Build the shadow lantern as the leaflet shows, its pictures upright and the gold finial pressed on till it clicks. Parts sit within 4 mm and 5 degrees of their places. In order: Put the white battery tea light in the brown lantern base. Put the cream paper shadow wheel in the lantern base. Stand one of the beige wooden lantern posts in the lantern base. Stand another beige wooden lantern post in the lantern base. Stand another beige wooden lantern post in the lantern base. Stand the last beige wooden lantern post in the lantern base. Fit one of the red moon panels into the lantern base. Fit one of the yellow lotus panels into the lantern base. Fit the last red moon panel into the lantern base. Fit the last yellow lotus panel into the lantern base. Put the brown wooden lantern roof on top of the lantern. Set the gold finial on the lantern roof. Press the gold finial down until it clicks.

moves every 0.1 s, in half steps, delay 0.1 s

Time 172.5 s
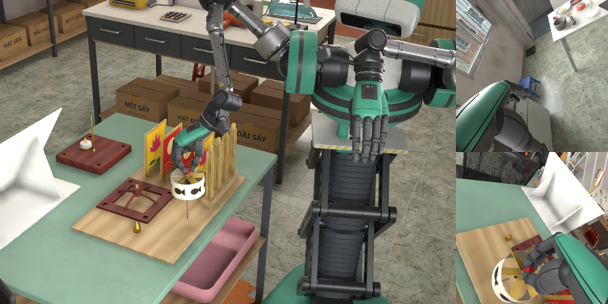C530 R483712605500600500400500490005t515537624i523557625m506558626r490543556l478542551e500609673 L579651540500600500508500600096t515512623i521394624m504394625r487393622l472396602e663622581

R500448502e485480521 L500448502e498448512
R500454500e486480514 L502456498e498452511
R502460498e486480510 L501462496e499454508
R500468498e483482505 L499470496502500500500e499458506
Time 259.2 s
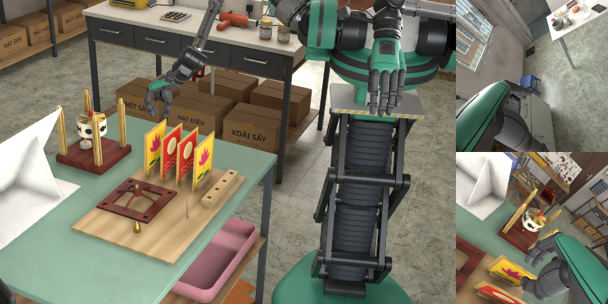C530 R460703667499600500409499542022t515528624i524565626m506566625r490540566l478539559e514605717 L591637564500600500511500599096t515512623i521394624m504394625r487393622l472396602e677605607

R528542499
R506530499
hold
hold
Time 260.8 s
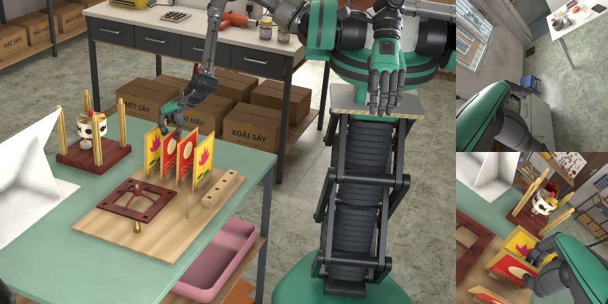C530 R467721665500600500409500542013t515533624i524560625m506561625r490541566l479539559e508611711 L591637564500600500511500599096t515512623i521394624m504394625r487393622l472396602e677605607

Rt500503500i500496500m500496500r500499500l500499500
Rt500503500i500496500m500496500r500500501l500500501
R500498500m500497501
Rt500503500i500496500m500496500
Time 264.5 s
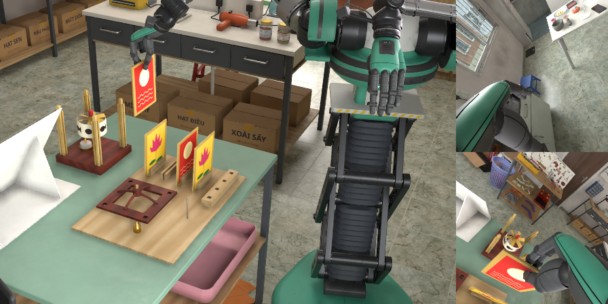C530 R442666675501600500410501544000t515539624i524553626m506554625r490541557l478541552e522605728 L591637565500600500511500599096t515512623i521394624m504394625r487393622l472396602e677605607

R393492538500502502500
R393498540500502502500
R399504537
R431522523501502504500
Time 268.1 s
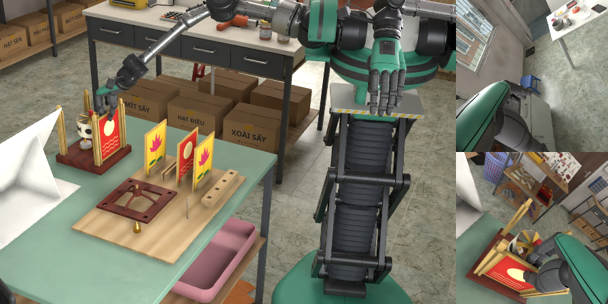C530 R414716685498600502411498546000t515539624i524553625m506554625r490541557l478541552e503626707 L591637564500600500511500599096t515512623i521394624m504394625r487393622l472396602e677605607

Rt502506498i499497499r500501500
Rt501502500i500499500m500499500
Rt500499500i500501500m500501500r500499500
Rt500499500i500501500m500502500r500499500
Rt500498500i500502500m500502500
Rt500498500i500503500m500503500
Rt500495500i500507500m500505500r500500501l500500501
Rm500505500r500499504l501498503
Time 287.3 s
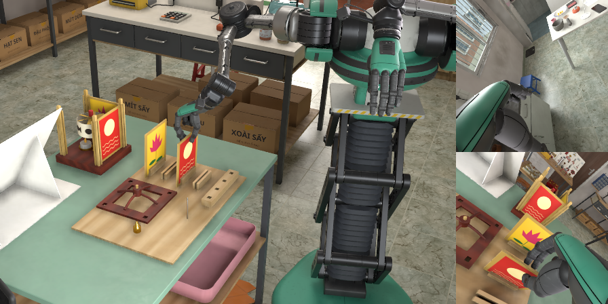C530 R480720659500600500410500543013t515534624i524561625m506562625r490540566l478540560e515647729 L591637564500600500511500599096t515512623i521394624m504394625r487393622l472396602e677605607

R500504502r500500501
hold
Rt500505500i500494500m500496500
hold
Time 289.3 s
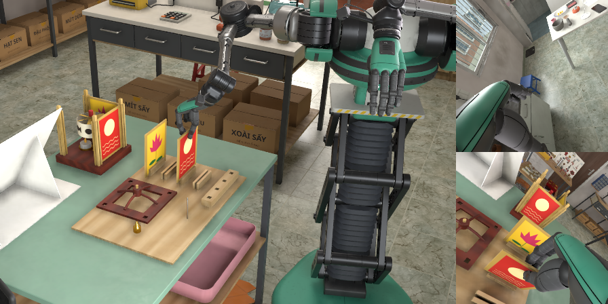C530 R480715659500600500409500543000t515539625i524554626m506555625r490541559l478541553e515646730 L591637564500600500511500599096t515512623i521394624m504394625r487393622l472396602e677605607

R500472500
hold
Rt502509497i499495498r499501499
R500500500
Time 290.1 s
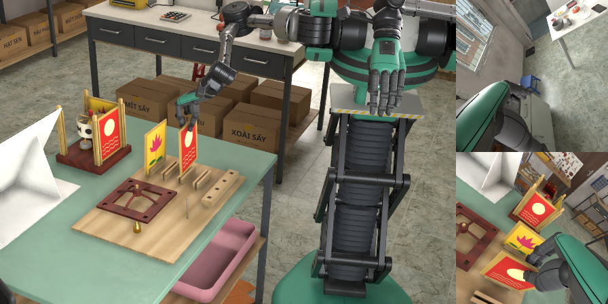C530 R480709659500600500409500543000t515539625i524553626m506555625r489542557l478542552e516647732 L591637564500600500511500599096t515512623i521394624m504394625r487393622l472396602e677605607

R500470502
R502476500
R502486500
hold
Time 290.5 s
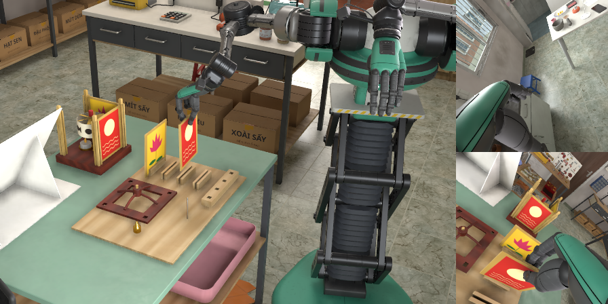C530 R480704659500600500410500543000t515539625i524553626m506555625r489542557l478542552e517646732 L591637564500600500511500599096t515512623i521394624m504394625r487393622l472396602e677605607

hold
hold
B502499500
B509498500
B520495500
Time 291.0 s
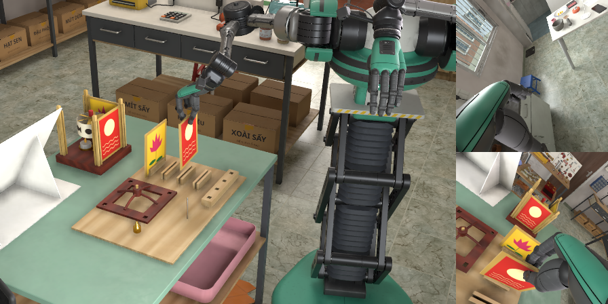C530 R480704659500600500410500543000t515539625i524553626m506555625r489542557l478542552e517646732 L591636564500600500511500599096t515512623i521394624m504394625r487393622l472396602e677605607

B529493500
B534491500
B536491500
B535491499
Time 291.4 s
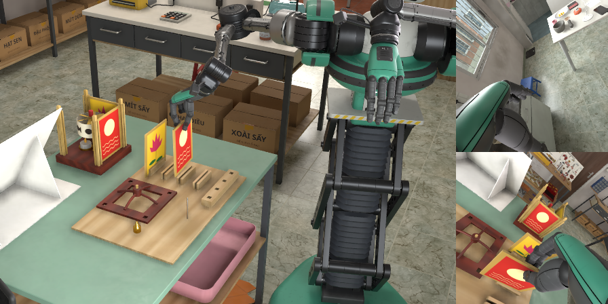C530 R475704647500600500409500543000t515539625i524553626m506555625r489542557l478542552e513646722 L586637552500600500511500599096t515512623i521394624m504394625r487393622l472396602e673605597

B529493499
B519495500
B509497500
B508496500
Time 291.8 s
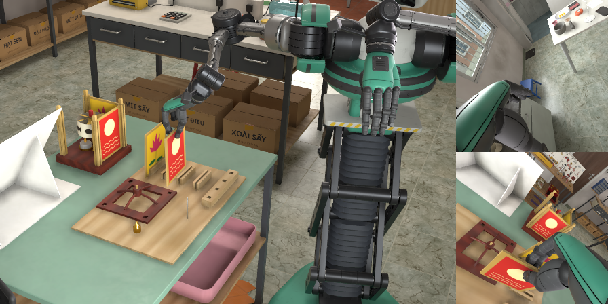C530 R471704636500600501410500543000t515539625i524553626m506555625r489542557l478542552e509646711 L582637541500600500511500599096t515512623i521394624m504394625r487393622l472396602e669605585

Rt502508498m500496498 B515491500
B525484500
B532479500
B535478500
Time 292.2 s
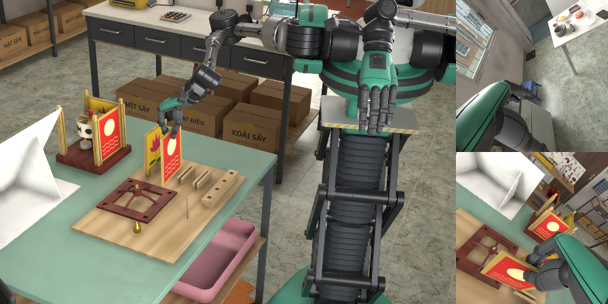C530 R467703632500600500410500543000t515539625i524553626m507555625r489542557l478542552e505646706 L579636538499600499511501599096t515512623i521394624m504394625r487393622l472396602e665605580

B533479500
B527483499
B517489500
B507495500
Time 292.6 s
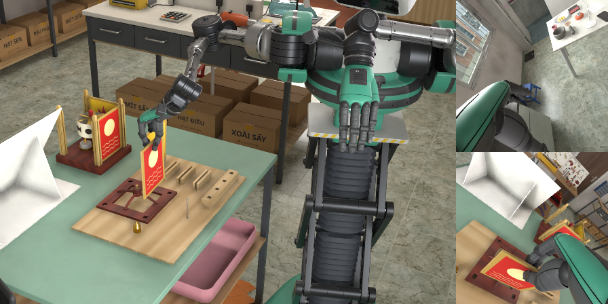C530 R456705618500600501410500543000t515539625i524553626m507555625r489542557l478542552e495646693 L567637523500600500511500599096t515512623i521394624m504394625r487393622l472396602e655605568

hold
hold
hold
hold
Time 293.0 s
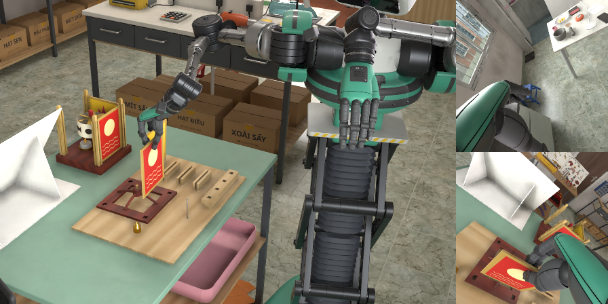C530 R457704619500600500410500543000t515539625i524553626m507555625r489542557l478542552e494646692 L568636524500600500511500599096t515512623i521394624m504394625r487393622l472396602e653605566

hold
hold
hold
R501472504
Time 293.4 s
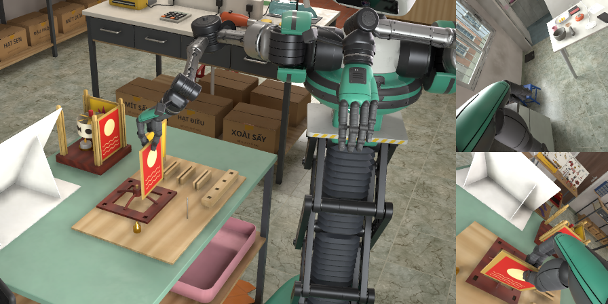C530 R456704618500600500410500543000t515539625i524553626m507555625r489542557l478542552e493646692 L567637523500600500511500599096t515512623i521394624m504394625r487393622l472396602e653605566

R498444502e499474506
R493416507e501448508 Le500500500
R488400514e506438511
R474394529e518464521
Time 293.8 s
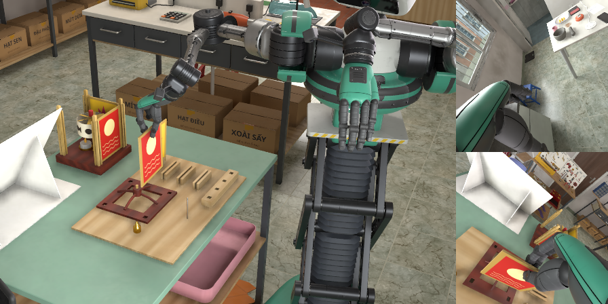C530 R455692620500600500410500543000t515539625i524553626m507555625r489542557l478542552e494641693 L567637524500600500511500599096t515512623i521394624m504394625r487393622l472396602e653605566

R462402543500502500500e522494525
R447422561e527510526
R435436572e529506528
R426456579500502502500
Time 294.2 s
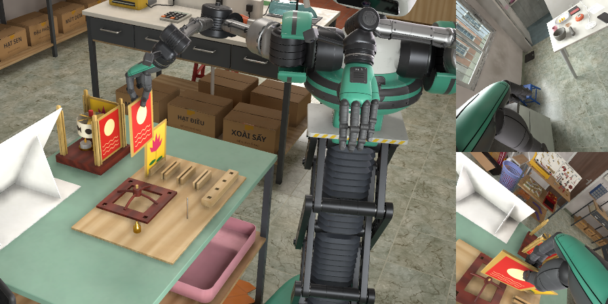C530 R447673629500600500410500544000t515539625i524553626m507555625r489542557l478542552e498638697 L567636524500600500511500599096t515512623i521394624m504394625r487393622l472396602e653605566

R424472583
R423478584500502502500
R423482586500502502500
R421484586500504502500
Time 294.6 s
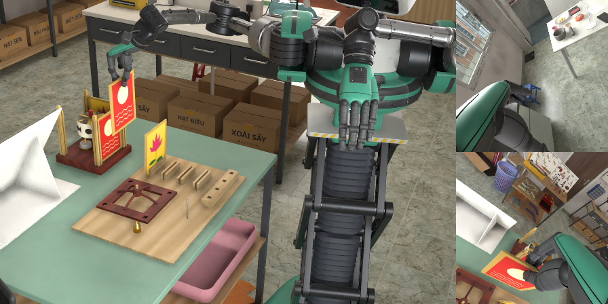C530 R431667646500600500411500545000t515539625i524553626m507555625r489542557l478542552e504637702 L567637524500600500511500599096t515512623i521394624m504394625r487393622l472396602e653605566

R421484586
R421482586e498500498
R423482586501502504500e491500493
R423484584501504504500t503509497i499496499m499496498e488498490
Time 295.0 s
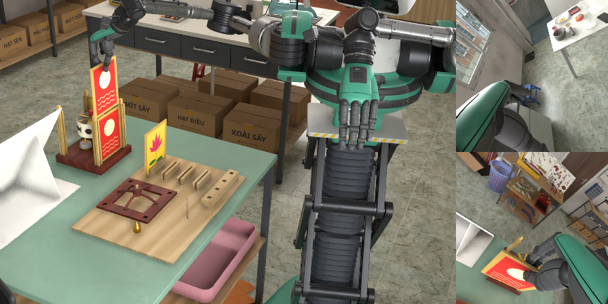C530 R416664664500600500411500546000t515539625i524553626m507555625r489542557l478542552e505636703 L567637524500600500511500599096t515512623i521394624m504394625r487393622l472396602e653605566

R421484584
R421484584
R421482584502502502500
R421486584501504504500
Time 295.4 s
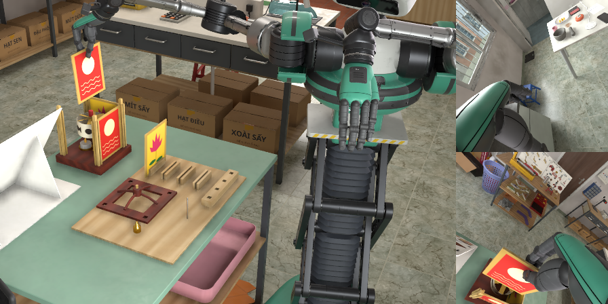C530 R400660681499600500412500547000t516539625i524554626m506555625r489542557l478542552e501635700 L567637524500600500511500599096t515512623i521394624m504394625r487393622l472396602e653605566

R422492582501504504500
R434516570
R448540553
R470554529
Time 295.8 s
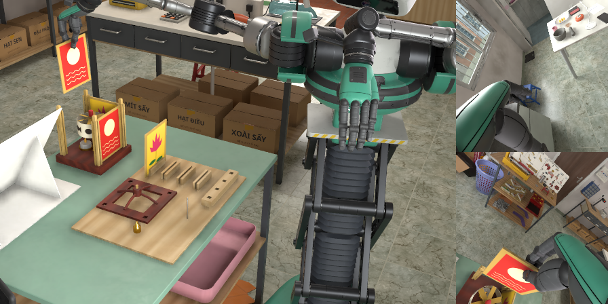C530 R386661697499600499413499549000t516539625i524554626m506555625r489542557l478542552e492632691 L567637524500600500511500599096t515512623i521394624m504394625r487393622l472396602e653605566

R487550508t501508498i499494498m500497499
R498532498502502502500
hold
hold
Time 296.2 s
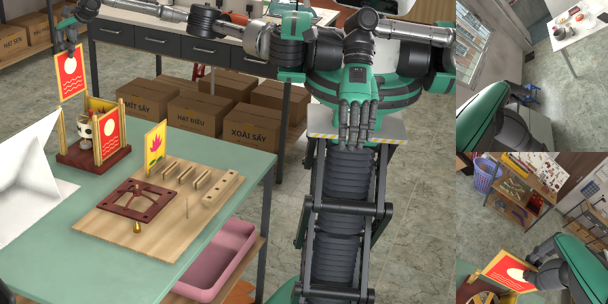C530 R383669699498600500413498549000t516539625i525554626m506555625r489542557l478542552e490635688 L567637524500600500511500599096t515512623i521394624m504394625r487393622l472396602e653605566

hold
R500500500
hold
R500502500500498502500
R498504500501494504500
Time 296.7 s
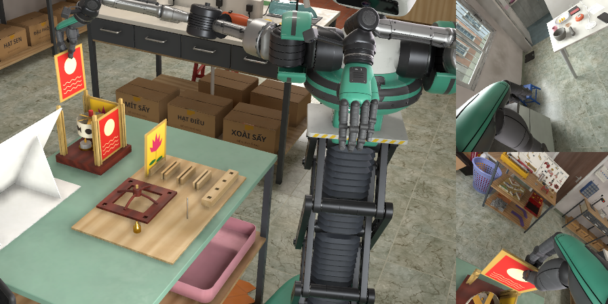C530 R383669699498600501413498550000t516539625i525554626m506555625r489542557l478542552e490636688 L567637524500600500511500599096t515512623i521394624m504394625r487393622l472396602e653605566

R496504503501494504500
R498502502500496502500
hold
hold
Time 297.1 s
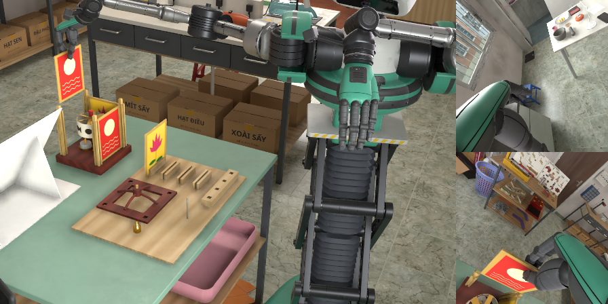C530 R382670700496600501412496547000t516539625i525554626m506555625r489542557l478542552e490637689 L567637524500600500511500599096t515512623i521394624m504394625r487393622l472396602e653605566

hold
hold
R500498498
hold
hold
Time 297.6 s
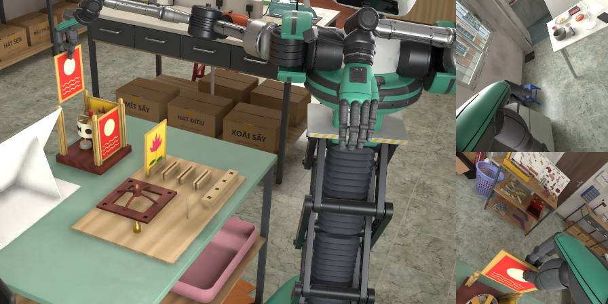C530 R382670699496600501412496546000t516539625i525554626m506555625r489542557l478542552e491637689 L567637524500600500511500599096t515512623i521394624m504394625r487393622l472396602e653605566

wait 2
R502502500500500498500
R502518500
R502536500
R500534502
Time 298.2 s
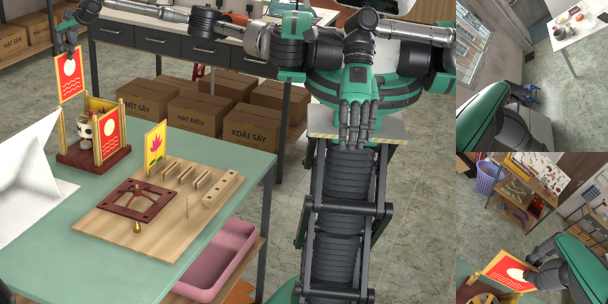C530 R382671699497600501411497546000t516539625i525554626m506555625r489542557l478542552e490637689 L567637524500600500511500599096t515512623i521394624m504394625r487393622l472396602e653605566

R500522500
hold
hold
hold
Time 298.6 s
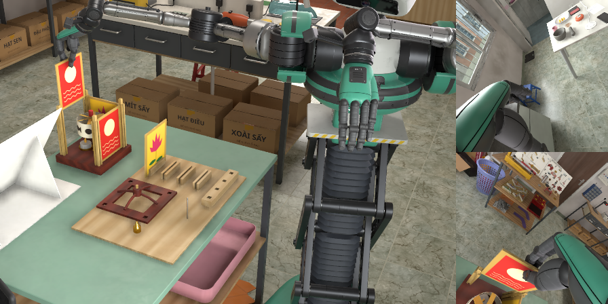C530 R382677699497600501411497546000t516539625i525554626m506555625r489542557l478542552e491639689 L567637524500600500511500599096t515512623i521394624m504394625r487393622l472396602e653605566

R500518500
R500542500
R500570500
R500588500
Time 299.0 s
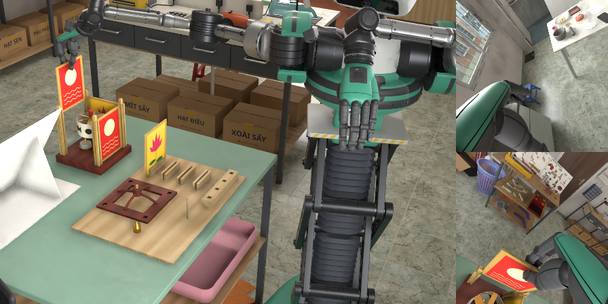C530 R382680699497600501411497546000t516539625i525554626m506555625r489542557l478542552e491641690 L567637524500600500511500599096t515512623i521394624m504394625r487393622l472396602e653605566

R500598502
R500600502
R502600500
R502596498
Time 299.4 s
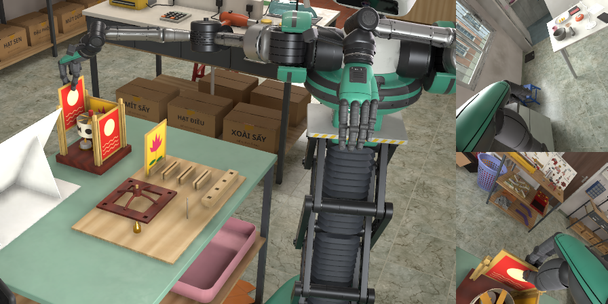C530 R382700699497600501411497546000t516539625i525554626m506555625r489542557l478542552e491648689 L567637524500600500511500599096t515512623i521394624m504394625r487393622l472396602e653605566

R502574500500500500500
R500546500
R500520500
hold
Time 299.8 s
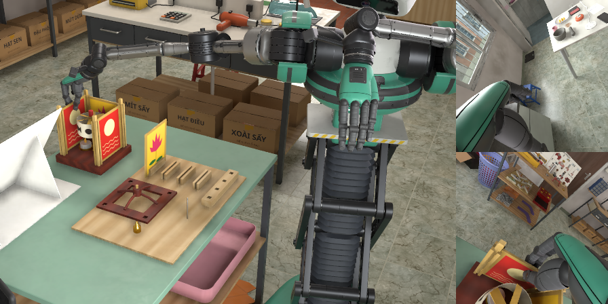C530 R382715699497600501411497546000t516539625i525554626m506555625r489542557l478542552e490655685 L567637524500600500511500599096t515512623i521394624m504394625r487393622l472396602e653605566

hold
R500500500
hold
hold
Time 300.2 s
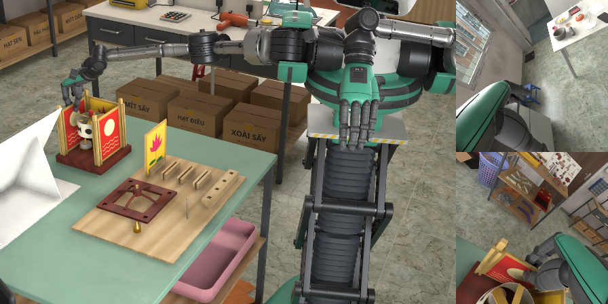C530 R382716699497600501411497546000t516539625i525553626m506555625r489542557l478542552e490655685 L567637524500600500511500599096t515512623i521394624m504394625r487393622l472396602e653605566

Rt501504499i499497499m500498499
Rt500499500i500499500m500499500
Ri500501500m500501500
Rt500499500i500502500m500502500
Rt500499500i500503500m500503500
Rt500497500i500504500m500503500
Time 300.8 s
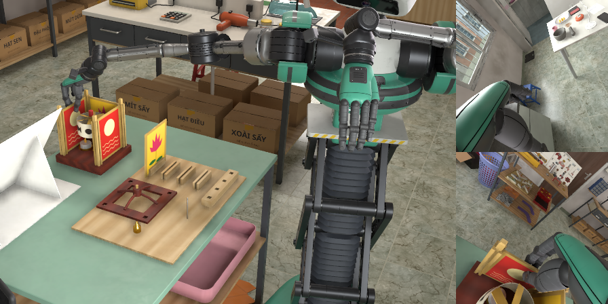C530 R382716699497600501411497546003t516537625i525555626m506556625r489542557l478542552e490655685 L567637524500600500511500599096t515512623i521394624m504394625r487393622l472396602e653605566

Rt500493499i499508499m500507500r500499502l500499501
Rt500495499i499506499m500505500r500499504l501498505
Rm500503500
Ri500501500l500499502
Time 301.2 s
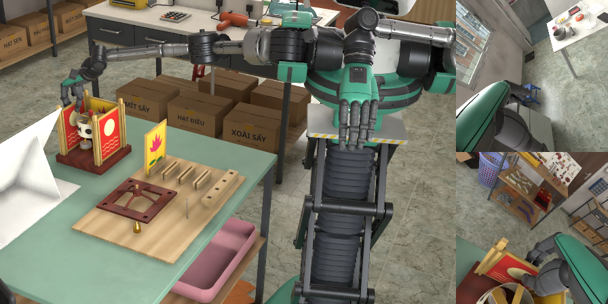C530 R382716699497600501411497546014t515532625i524561625m506562625r490541559l478540553e490655685 L567637524500600500511500599096t515512623i521394624m504394625r487393622l472396602e653605566

R500490500r500500502l500500502
R500474500
R502446500t500497500i500503500m500503500r500500502
R504418499r500500502l501500502
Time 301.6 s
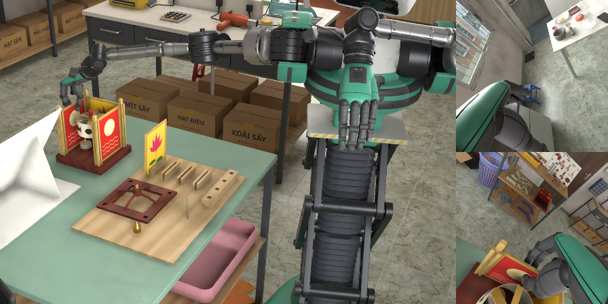C530 R382714699497600501411497546016t516531624i524562625m506562625r490541562l478540557e490654686 L567637524500600500511500599096t515512623i521394624m504394625r487393622l472396602e653605566

R522418484504500497500r500500502
R554444457511500492500r500500502
R580472434516498489500l500500501
R591486426520498489500r500499501
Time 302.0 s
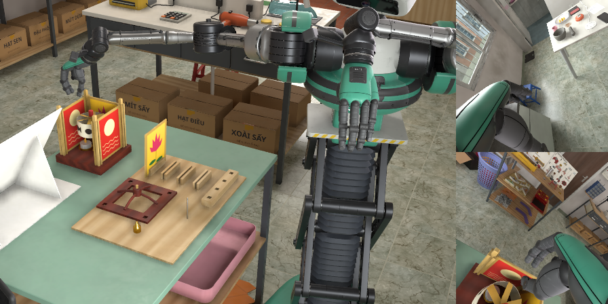C530 R387700695499600504411497546021t515529624i524565625m506565625r490541565l479539559e495648693 L567637524500600500511500599096t515512623i521394624m504394625r487393622l472396602e653605566

R593494424520498487500
R593496424518498487500
R593496424518498487500
R595496424520498487500
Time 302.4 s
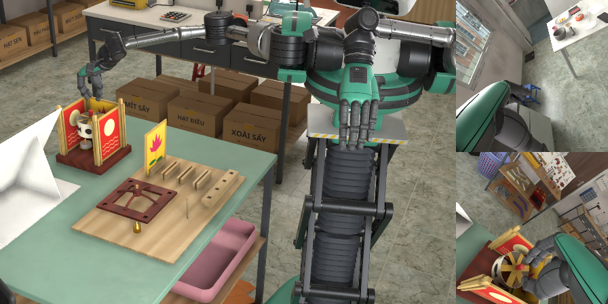C530 R406697681505598518411497545022t515529624i524565625m506565625r490540566l478539559e502644700 L567637524500600500511500599096t515512623i521394624m504394625r487393622l472396602e653605566

R595498424520498485500
R595498424520498485500
R593500424518500487500
R591502422518500487500e469466475
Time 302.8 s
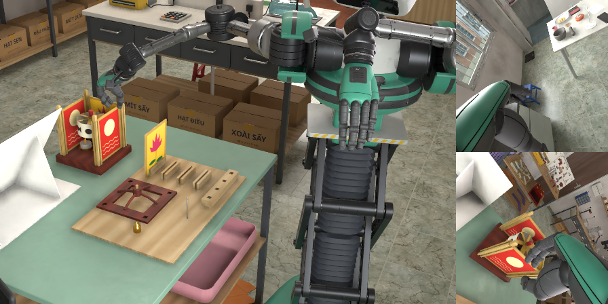C530 R425696666513594531410498543022t515529624i524565625m506565625r490540566l478539559e502640701 L567637524500600500511500599096t515512623i521394624m504394625r487393622l472396602e653605566

R573516439514500488500e467456469
R543534465509500492500e470466468
R516538487503500495500
R504522497
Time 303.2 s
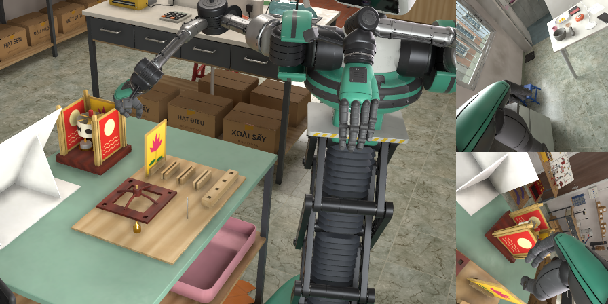C530 R439699655518590541410499543022t515529624i524565625m506565625r490540566l478539559e496633695 L567637524500600500511500599096t515512623i521394624m504394625r487393622l472396602e653605566

R500504500500500498500
hold
hold
B497502500
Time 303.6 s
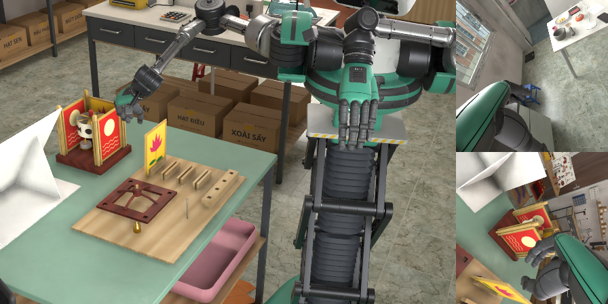C530 R440702654519589541409500542022t515529624i524565625m506565625r490540566l478539559e495633694 L567637524500600500511500599096t515512623i521394624m504394625r487393622l472396602e653605566

B487507500
B474514500
B465520500
B462522500
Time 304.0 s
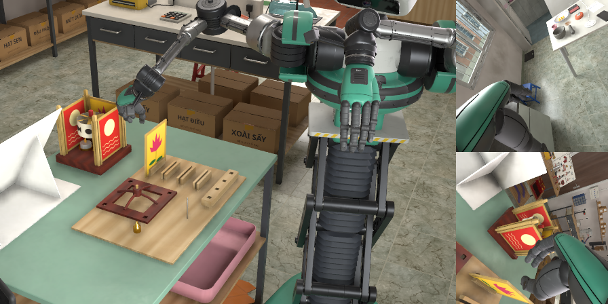C530 R442703657520589542409500542022t515529624i524565625m506565625r490540566l478539559e498633699 L569638526500600501511499599096t515512623i521394624m504394625r487393622l472396602e656605571

B466519500
B476513500
hold
hold
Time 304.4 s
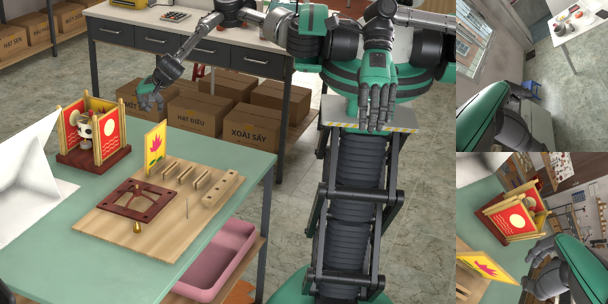C530 R453701673519590540409500543022t515529624i524565625m506565625r490540566l478539559e507633712 L581635543499600499511501599096t515512623i521394624m504394625r487393622l472396602e665605583

hold
hold
hold
hold
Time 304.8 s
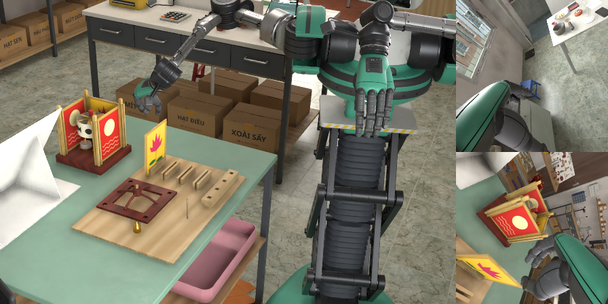C530 R451702670520589541409500542022t515529624i524565625m506565625r490540566l478539559e508633712 L579637540500600500511500599096t515512623i521394624m504394625r487393622l472396602e666605583

hold
hold
hold
hold
